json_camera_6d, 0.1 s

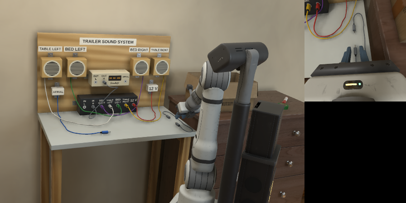R 139 73 1867, -35 44 83, 91 -5 42, 26. Base. Camera 686, 9 -95 -31
{"arm": {"position": [0.139, 0.073, 1.867], "rotation": [-0.225, -0.897, 0.381, 0.908, -0.051, 0.416], "gripper": 0.026}, "base": [0.000, 0.000, 0.000]}

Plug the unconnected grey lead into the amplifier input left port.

{"arm": {"position": [0.135, 0.092, 1.876], "rotation": [-0.219, -0.897, 0.384, 0.911, -0.048, 0.409], "gripper": 0.026}, "base": [0.000, 0.000, 0.000]}
